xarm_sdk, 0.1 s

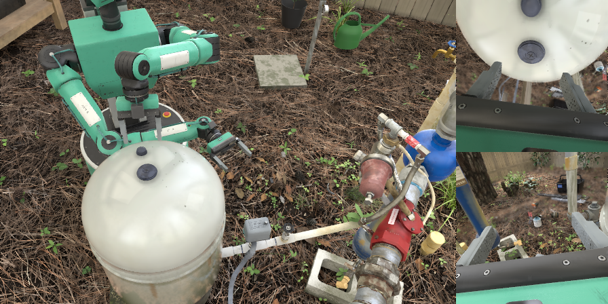R 666 287 655, 96 28 -7, 28 -96 -1, 110. L 705 -52 955, 33 -9 -94, 25 97 -1, 84. Camera 1463 -148 1731, -59 29 -75, 40 91 4
right.set_servo_cartesian([665.9, 286.8, 655.4, -172.0, -86.0, 8.3])
right.set_gripper_position(850)
left.set_servo_cartesian([704.8, -51.5, 954.6, -179.5, 20.1, 166.0])
left.set_gripper_position(653)

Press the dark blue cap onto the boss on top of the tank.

finish()
